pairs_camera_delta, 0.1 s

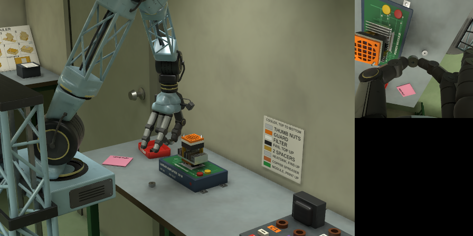R -26 72 2033, 1 95 32, -65 25 -72, 18, tips 0 -24 175, 30 107 171, 0 17 177, -30 102 173. Camera 896, 0 -95 -32

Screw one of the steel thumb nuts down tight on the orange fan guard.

position x=+48 y=-24 z=+27 rotation rx=+0.0 ry=-4.3 rz=-1.4 grip=-15 thumb thumb_x=+0 thumb_y=+15 thumb_z=-5 index index_x=+0 index_y=+0 index_z=+0 middle middle_x=+0 middle_y=-23 middle_z=-11 ring ring_x=+0 ring_y=+0 ring_z=+0
